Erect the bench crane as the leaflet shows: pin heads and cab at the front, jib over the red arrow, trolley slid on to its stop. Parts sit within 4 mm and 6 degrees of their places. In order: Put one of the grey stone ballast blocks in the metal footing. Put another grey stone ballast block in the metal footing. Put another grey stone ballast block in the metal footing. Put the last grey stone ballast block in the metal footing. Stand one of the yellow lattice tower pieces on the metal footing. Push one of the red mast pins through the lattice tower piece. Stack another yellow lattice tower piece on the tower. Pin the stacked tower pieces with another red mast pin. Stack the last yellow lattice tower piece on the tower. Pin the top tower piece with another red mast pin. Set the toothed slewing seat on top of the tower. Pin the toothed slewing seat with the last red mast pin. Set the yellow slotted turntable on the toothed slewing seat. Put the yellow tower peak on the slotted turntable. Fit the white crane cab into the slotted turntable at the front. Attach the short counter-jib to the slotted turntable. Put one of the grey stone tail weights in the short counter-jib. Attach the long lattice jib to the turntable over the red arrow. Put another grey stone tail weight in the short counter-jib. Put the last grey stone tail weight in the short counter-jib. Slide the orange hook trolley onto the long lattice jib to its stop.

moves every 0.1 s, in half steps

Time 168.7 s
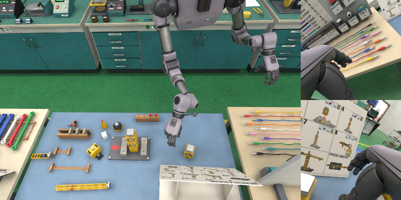C552 R527736359504598481450486415052t515513624i524581625m505581625r489540566l473537560e526701472 L665709450500600500477500597096t515512623i526395624m505394625r484394622l460398603e656699546

R565500471525474508500
R562500475523476508500
R555500479519478507500
R541500486515484506500
R525500492509490504500
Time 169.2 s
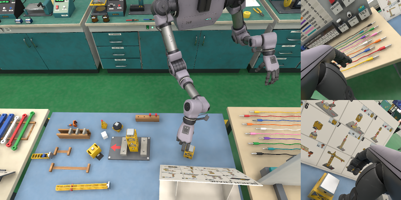C552 R541736354500600499467499406052t515513624i524581625m505581625r489540566l473537560e534692459 L665709450500600500477500597096t515512623i526395624m505394625r484394622l460398603e656699546

R511500497
hold
hold
R511514497
R522532493500502498500
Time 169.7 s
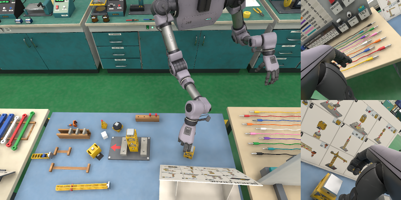C552 R543738354500600500468500405052t515513624i524581625m505581625r489540566l473537560e535691457 L665709450500600500477500597096t515512623i526395624m505394625r484394622l460398603e656698546

R527544492
R520546495t500503500i500498500m500498500
R511542497t500506500i499495500m500495500
R504534499t500509500i499492500m500492500
R500520500t500511500i499490500m500490500
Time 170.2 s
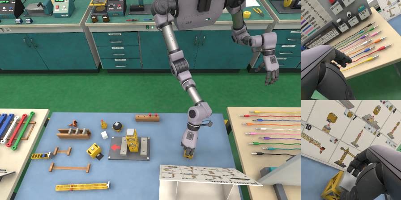C552 R547749353500600500467500406039t515520624i523574625m505574625r489540566l473537560e537688455 L665709450500600500477500597096t515512623i526395624m505394625r484394622l460398603e656699547

Rt500502500i500499500m500499500
Rt501506499i500499500m500499499r500500498l500500499
Rt502515496i500496499m500495498r500500497l500500497
Rt502521494i499491498m500491497
Rt501518495r500500497l500500497
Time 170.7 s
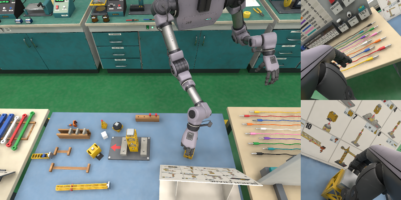C552 R546749353500600500467500406033t515524624i523573625m505573625r489540563l473537557e537688455 L665709450500600500477500597096t515512623i526395624m505394625r484394622l460398603e656698546

Rt501520495i499487498m500488497r500500497l500500498
Rl500500498
R500496500r500500497l500500498
R498480500i499489497l500501498
R494458499
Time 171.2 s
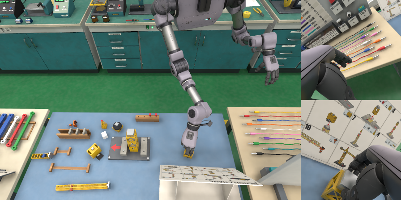C552 R546746353500600500467500406033t514523624i523571625m505572625r489540559l473538553e537688455 L665709451500600500477500597096t515512623i526395624m505394625r484394622l460398603e656698546

R480434499500498500500r500501498l500501498
R458420502500494500500
R431416503500492500500
R414426505502492500500r500501499l500501499
R403426506502492500500
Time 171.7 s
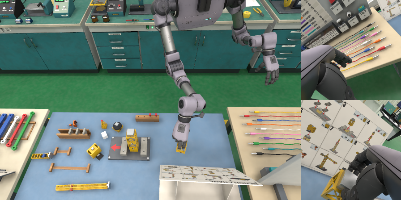C552 R531728354501600500472500404033t514523624i523571625m505572625r488542557l472539551e530692457 L665709450500600500477500597096t515512623i526395624m505394625r484394622l460398603e656698547

R405426509502492499500
R404424511500490498500
R407426509500490500500
R404426511500490500500
R404426511500490500500
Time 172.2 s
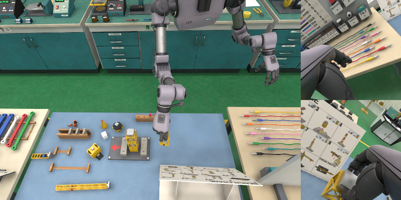C552 R507709357501600500480500402033t514523624i523571625m505572625r488542557l472540551e510694455 L665709450500600500477500597096t515512623i526395624m505394625r484394622l460398603e656698547

R404428511500492500500
R406426511500492500500
R408426512500490500500
R406426513500490500500
R402432512502490500500
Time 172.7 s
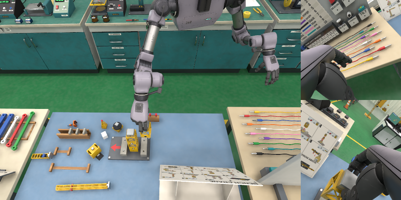C552 R484691360501600500489500401033t514523624i523571625m505572625r488542557l472540551e482687454 L665709450499600500477500597096t515512623i526395624m505394625r484394622l460398603e656698547

R401444514502492500500
R408472514500490502500t503521494r500501499l500501500
R422504513500490502500
R452528508
R483532502
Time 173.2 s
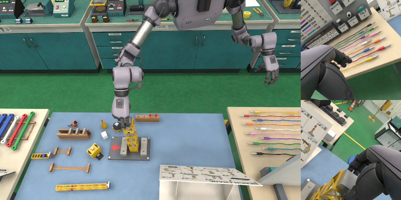C552 R465689364500600500496500400033t515523624i523572625m505572625r488543556l472540551e457675461 L665709451499600500477500597096t515512623i526395624m505394625r484394622l460398603e656698547

R499522498
hold
R498500500
R500500500500498500500
hold
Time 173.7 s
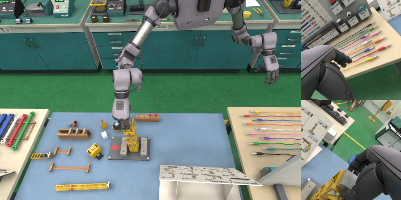C552 R465691363500600500496500400033t515524624i523572625m505572625r488543556l472540551e457676462 L665709450500600500477500597096t515512623i526395624m505394625r484394622l460398603e656698546

R500498500
hold
R500500500
R501504502498500501500
R501506502495498503500
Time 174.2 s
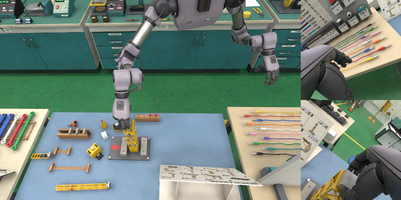C552 R465691364499600499497499400033t515524624i523572625m505572625r488543556l472540551e457676462 L665709450500600500477500597096t515512623i526395624m505394625r484394622l460398603e656698546

R501506502
R500508500
R500510500
R500512500
R500512500
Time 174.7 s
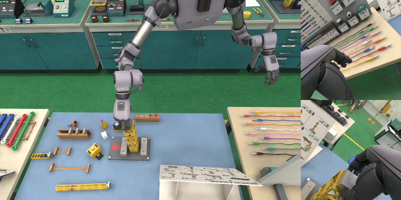C552 R465694364499600498497498400033t515524624i523572625m505572625r488543556l472540551e456677464 L665709450500600500477500597096t515512623i526395624m505394625r484394622l460398603e656698546

R500512500
R500510500
R500510500
R500510500
R500512500
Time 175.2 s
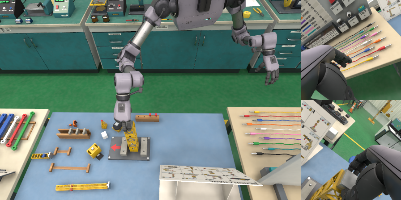C552 R465697364499600498497498400033t515524624i523572625m505572625r488543556l472540551e457678465 L665709450500600500477500597096t515512623i526395624m505394625r484394622l460398603e656698546

R500512500
R500510500
R500510500
hold
R500504500
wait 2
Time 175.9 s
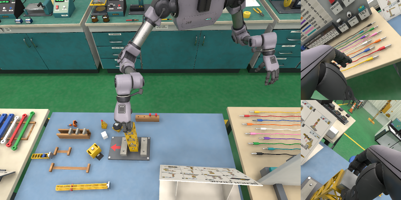C552 R465699364499600498497498400034t515523624i523572625m505572625r488543556l472540551e458679465 L665709450500600500477500597096t515512623i526395624m505394625r484394622l460398603e656698547

Rt501511498i500495499m500494498
Rt500501500i500500501m500499500
Rt500499500i500501500m500501500
hold
Rt500500499i500501500m500501500
R500498500t500499500i500501500m500501500
R500482502t500495500i500505500m500506500
R501464502500502502500t500498501i500498500m500501500r501497511l501497508
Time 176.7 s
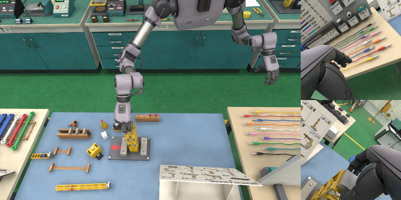C552 R465698364499600498497498400040t515519624i523575625m505575625r488543556l472540551e457679465 L665709450500600500477500597096t515512623i526395624m505394625r484394622l460398603e656699546

R509446513498506508500i500495500
R520440526499510512500i500495500m500500501r500498508
R536460555501514519500i500495500m500501500
R548488578504518524500t501509498i500497499m500496499r500500499
R550522593506520524500t500502500i500499500m500498500r500500501
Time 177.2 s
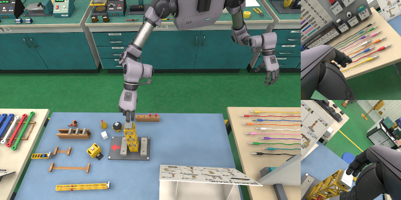C552 R471688374486599499488497401036t515520624i522568625m505575625r489540566l473537559e462683466 L665709450500600500477500597096t515512623i526395624m505394625r484394622l460398603e656699546

R545544592507520522500t500504500i500499500m500495500r500500501
R533566579509520523500t500502501m500496501
R528582569511520521500t500504500m500495500
R528594561513520522500t501507499i500496500m500496499r500500499
R524596558511520521500t500501500i500499500m500498500
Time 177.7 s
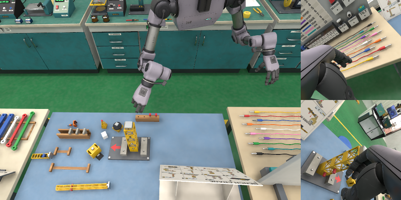C552 R479704393468594509471499404026t515527624i522567625m505568625r489540566l473537559e488702479 L665709450500600500477500597096t515512623i526395624m505394625r484394622l460398603e656699546

R525598556511520521500i500501500
R523596555511520523500i500502500
R525594554512520524500
R525594554511520521500
R524584550510518519500
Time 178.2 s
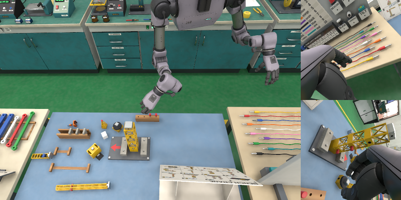C552 R485728408454585525454501411026t515526624i522567625m505567626r489540566l473537559e510708494 L665709450500600500477500597096t515512623i526395624m505394625r484394622l460398603e656699546

R520572544508514518500
R514552533505510514500
R509536521504506507500
R504518509503504503500
hold
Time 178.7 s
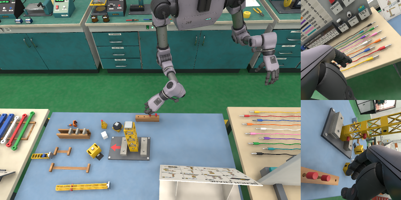C552 R489740416448579533447500415026t515526624i522567625m505567626r489540566l473537559e517708500 L665709450500600500477500597096t515512623i526395624m505394625r484394622l460398603e656699546

R500500500500500500500
hold
R500502500
R505518497
R508536494
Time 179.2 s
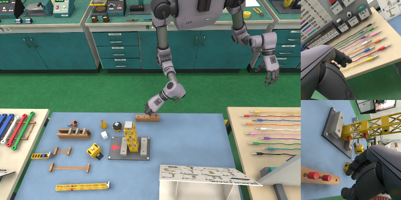C552 R489741416448579533447500415026t515526624i522567625m505567626r489540566l473537559e517708500 L665709450500600500477500597096t515512623i526395624m505394625r484394622l460398603e656698547

R510548494
R508548494499500498500t500502500i500499500m500498500
R503544497t500506500i500496500m500494500
R500534498i500496500
R500520500t500505500i500495500m500494500
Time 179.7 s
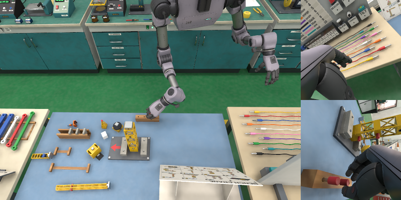C552 R490752415449579533446501416018t515531625i522564625m505562626r489540566l473537559e517708499 L665709450500600500477500597096t515512623i526395624m505394625r484394622l460398603e656698546

Rt500505500i500495500m500494500
Rt500505500i500495500m500494500
Rt500505500i500495500m500494500
Rt500500499i500495500m500499499
Rt500502499i500498500m500497499
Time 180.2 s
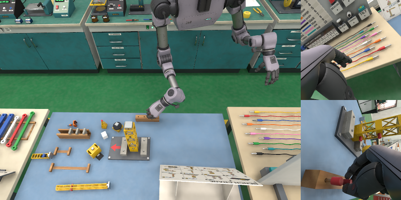C552 R490753414449579533447500416009t515533625i521558626m505557627r489540566l473537559e517708499 L665709450500600500477500597096t515512623i526395624m505394625r484394622l460398603e656698546

Rt501509498i500498499m500495498
Rt501514496i500497498m500493497r500500497l500500498
R500496500m500494497
R500482500t501511497r500500497l500500497
R500462500t500510497i500495499m500493497r500500497
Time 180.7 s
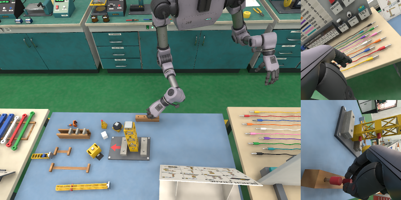C552 R490752415449579533447501415007t515536624i521559625m505557626r489540563l473537557e517708499 L665709450500600500477500597096t515512623i526395624m505394625r484394622l460398603e656698546

R498444500498500500500l500500498
R498432500494500500500t500511497r500500497l500500498
R494440499482502499500i500495498r500501497l500500498
R492454498471504499500t501512496m500492496l500501498
R486472497466506497500t501513496i500494498r500501498l500501498
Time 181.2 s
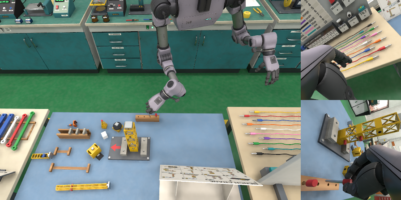C552 R490738414450583524445491417007t515535625i521558625m505557626r488541558l473538554e517708503 L665709450500600500477500597096t515512623i526395624m505394625r484394622l460398603e656698546

R482478491464506497500r500501498l500501498
R478482490463506499500
R480484491463504499500t501513496r500501499l500501499
R480486491462504496500t501514495r500501499
R478484490462504496500l500501499
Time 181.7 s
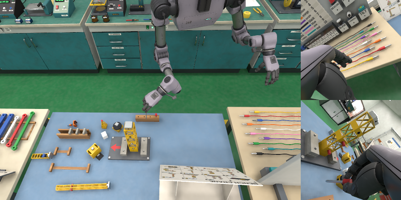C552 R485733411452588497441466427006t515536625i521558625m505556626r488542556l472539551e511709510 L665709450500600500477500597096t515512623i526395624m505394625r484394622l460398603e656698547

R478484490462504496500
R478482488462504496500
R480484491464504497500
R478482490462504496500
R480484491462504496500
